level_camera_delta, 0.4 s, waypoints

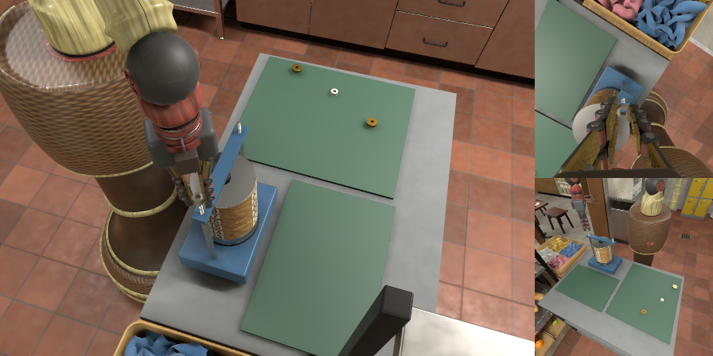R -120 626 373, 0 100 0, -96 0 -27, 17. Base. Camera 959, 0 84 54, 100 0 0

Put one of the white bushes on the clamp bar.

R500514499500500500483 B500500500
